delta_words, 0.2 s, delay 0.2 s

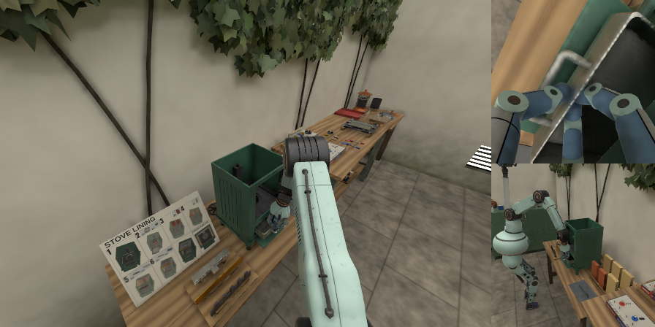R 143 770 600, -16 99 -3, -72 -10 68, 0, tips 0 -10 146, 5 3 145, -5 3 146. Base. Head -45 34. Camera 897, 0 56 83, 100 0 0

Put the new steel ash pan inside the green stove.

R up 1 tipleft 1 open 9t500496500i504502500m496502500 B500500500 E501500
